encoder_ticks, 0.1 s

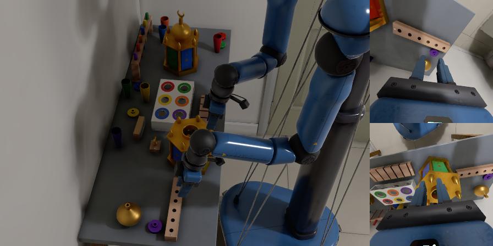R joints -41 -9 125 -8 -110 53, 328 -38 200, 17 -4 -99, 25 97 1, 27. L joints -1 -3 113 0 -95 -2, 469 208 178, 27 0 -96, 5 100 1, 31. Torso joints 815. Base. Camera 592 1054 1404, -11 -67 -73, -99 16 0
1577,1944,3469,1951,800,2647,27,2032,2017,3339,2044,964,2026,31,815,0,0,2048

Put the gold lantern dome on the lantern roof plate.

1600,1933,3501,1951,781,2604,27,2025,2076,3248,2045,1024,2035,34,815,0,0,2048
